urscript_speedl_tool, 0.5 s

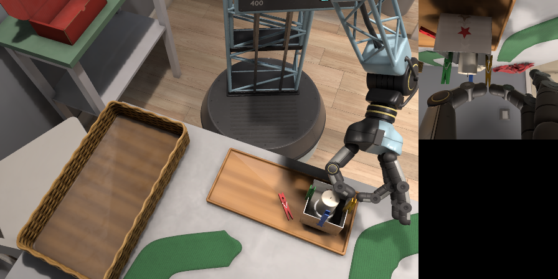R 253 754 266, -32 48 -82, 93 -2 -37, 2, tips 0 -15 158, 30 95 176, 0 11 160, -30 95 176. Camera 889, -7 87 49, 100 9 0

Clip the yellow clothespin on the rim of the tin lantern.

speedl(in_tool([0.006, 0.000, 0.003, 0.00, 0.00, 0.00]), a=5)
rq_move(255)
set_thumb([0.000, 0.000, 0.000])
set_index([0.000, 0.000, 0.000])
set_middle([0.000, 0.000, 0.000])
set_ring([0.000, 0.000, 0.000])
